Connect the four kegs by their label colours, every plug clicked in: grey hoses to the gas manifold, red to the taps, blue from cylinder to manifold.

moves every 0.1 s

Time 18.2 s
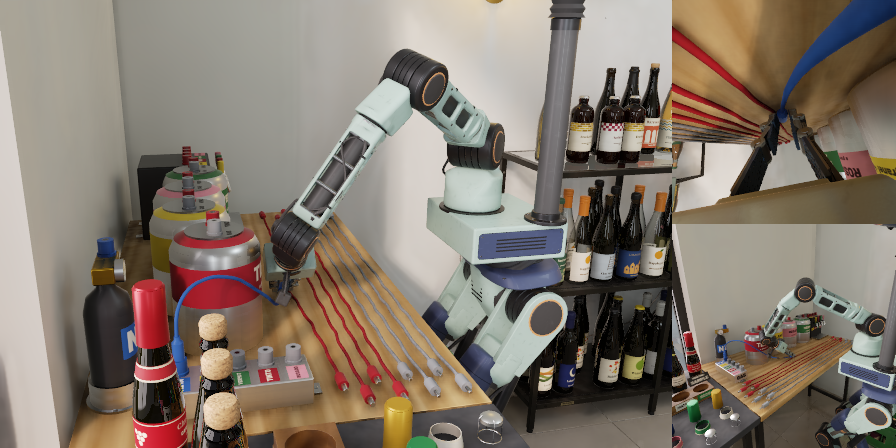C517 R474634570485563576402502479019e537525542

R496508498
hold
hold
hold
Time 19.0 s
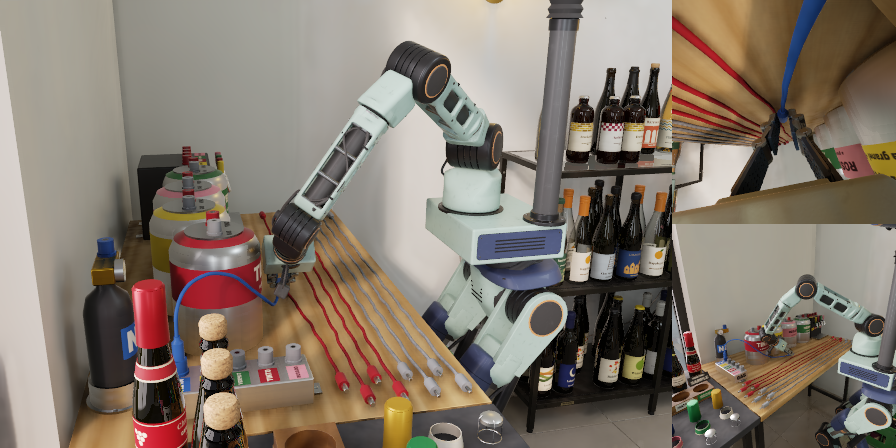C517 R473629568481565574402497479017e539522543

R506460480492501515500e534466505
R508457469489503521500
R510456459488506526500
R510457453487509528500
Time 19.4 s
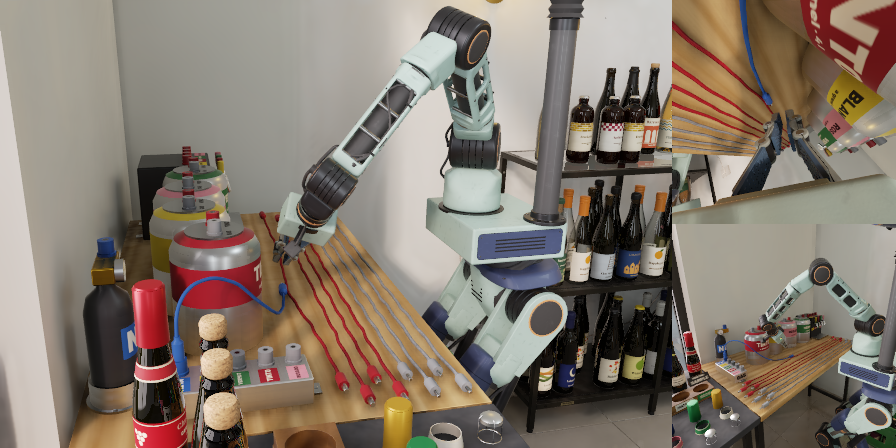C517 R477612556465568565407466486009e556507546

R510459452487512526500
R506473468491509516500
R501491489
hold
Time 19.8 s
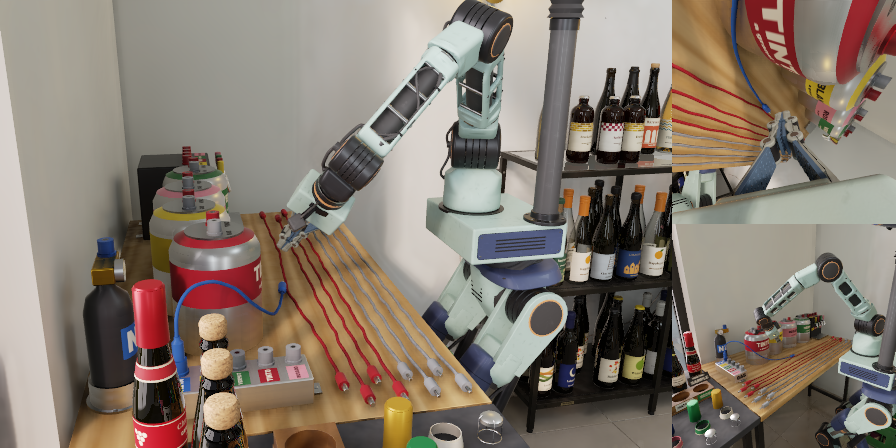C517 R479601542456566560418443502000e566504546

hold
hold
R500504503506499500515
R500508506512497499530
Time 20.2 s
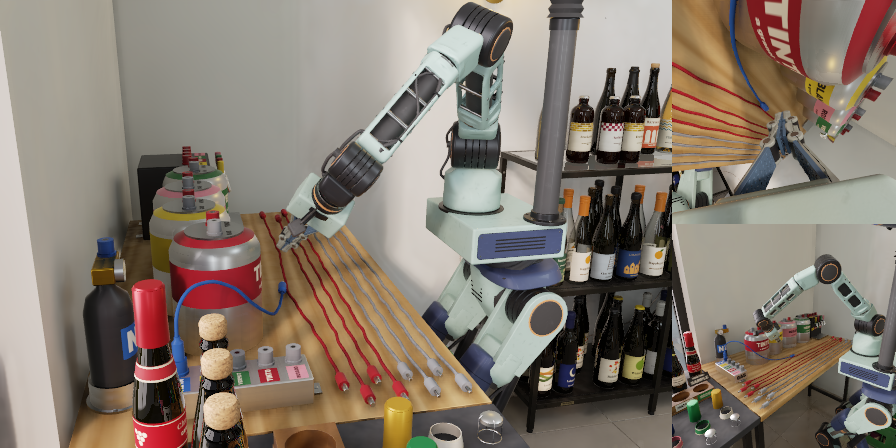C517 R479601543455564562418443500000e565506545

R501516510520494496500
R502521516525492492500
R501523520521491484500
R499522523512492476500
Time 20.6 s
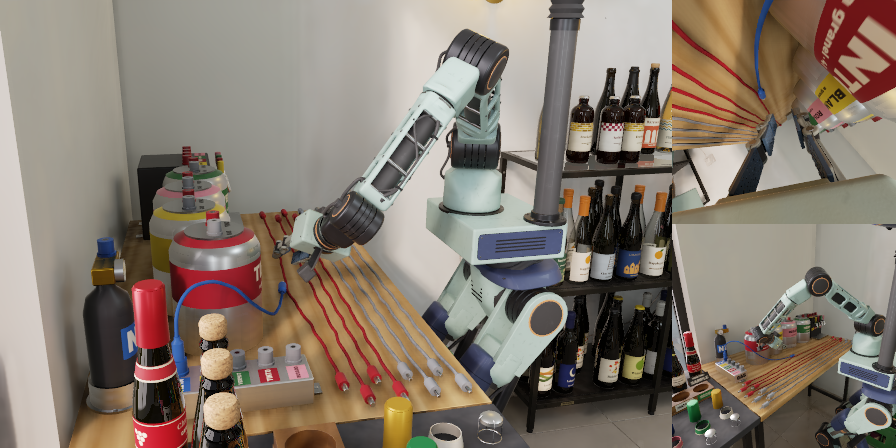C517 R480611550457549576411464472030e563517537

R497522523502496472500
R497524519497501471500
R497527514496503478500
R497528510497502487500
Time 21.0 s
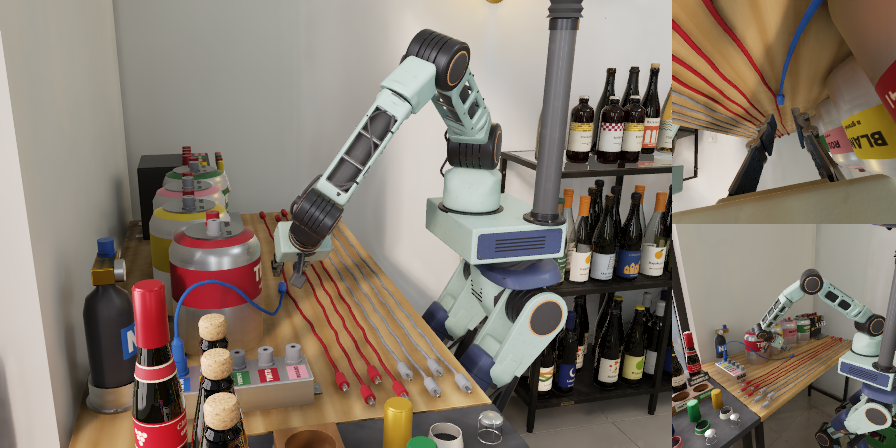C517 R478622558478563574404498473030e547516542

R499522506
R500513503499501499500
R500507501
hold
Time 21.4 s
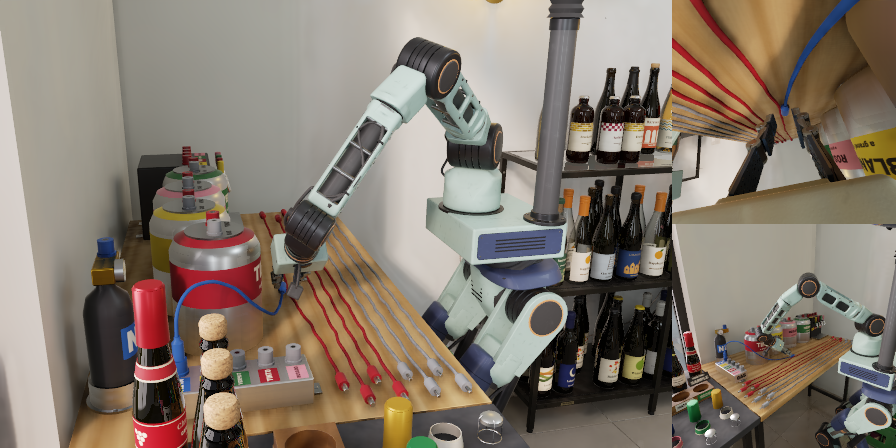C517 R478627559480564574404500474030e543520542

hold
hold
R498501508500497500505
R495504516500493500507
R493506521500491500500
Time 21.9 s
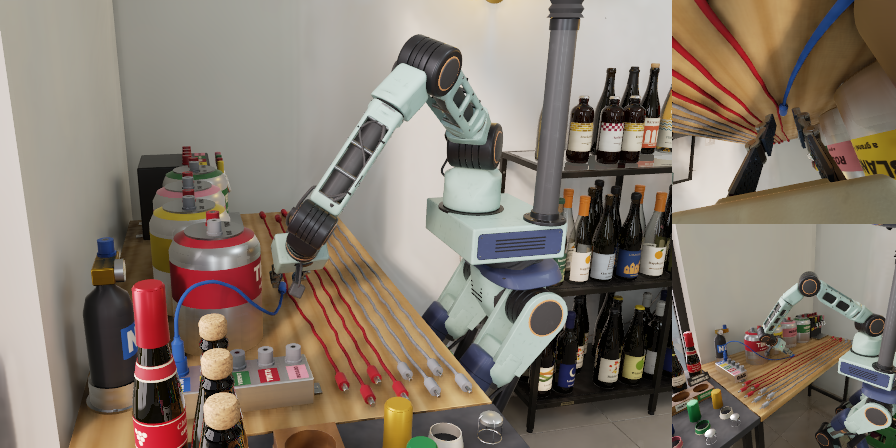C517 R477628562478564573404500471032e544518543

R494508521500492500500
R495509516500495500500
R496509508500498500500
R492506501e498508496
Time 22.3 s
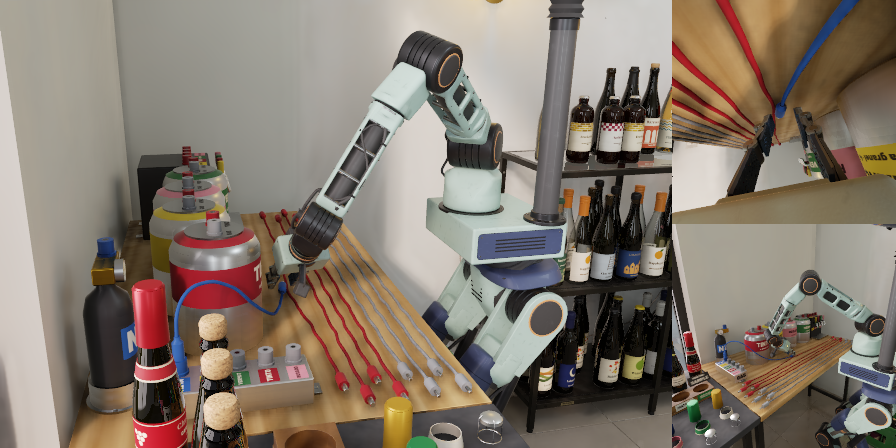C517 R474632570470564571408500461037e544518543

R487503496500500500491e496508497
R489501495
R493502497
R497507498
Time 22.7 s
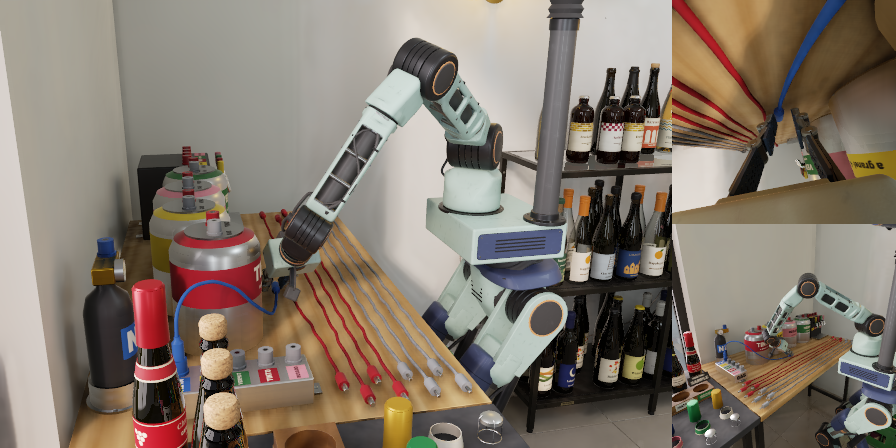C517 R470633568471564571408500461028e542521543

R499511499
hold
R500503500
R500503500499499500490
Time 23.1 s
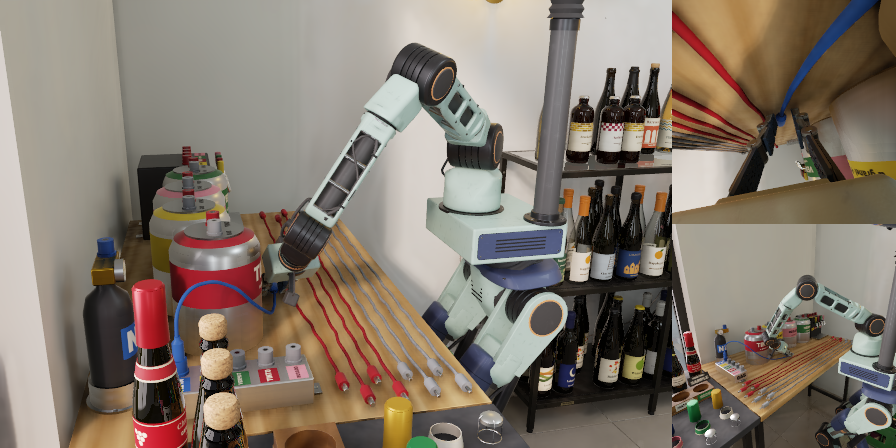C517 R470635568470564571408500462028e541523542

R500503500499499500490
R499503500500500500490
R498503499500500500482
hold
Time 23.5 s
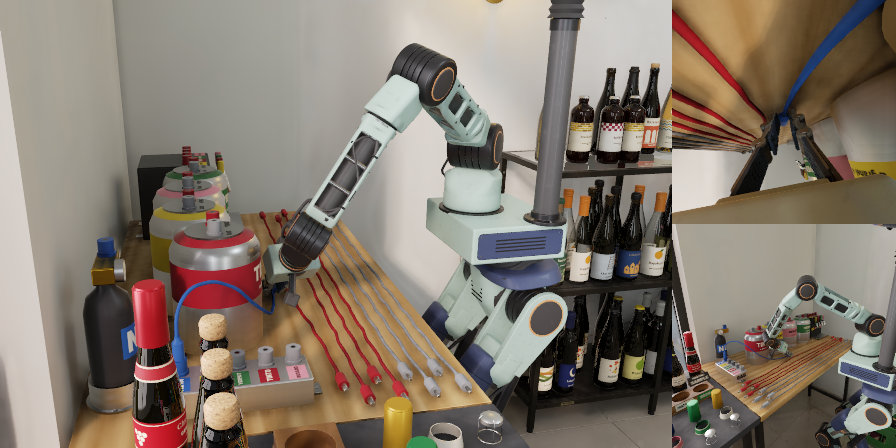C517 R470635568470564571408500461017e541523542

hold
hold
hold
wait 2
R500500500500500500500
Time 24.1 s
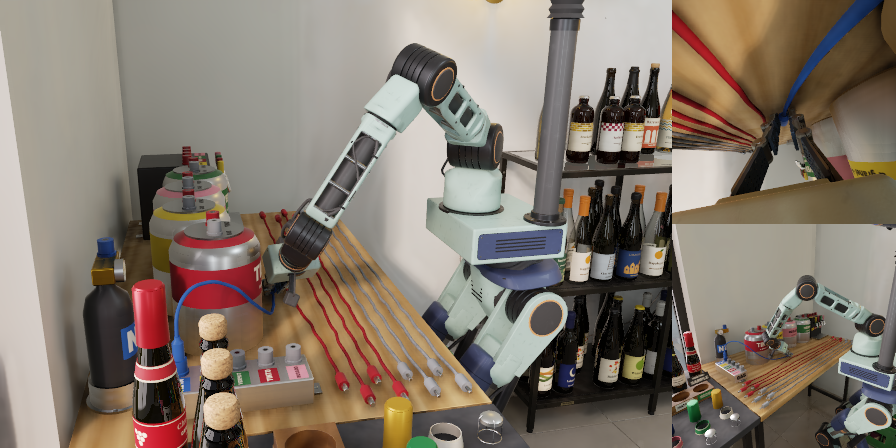C517 R470635568470564571408500461016e541523542

hold
hold
hold
R500500500500500500510
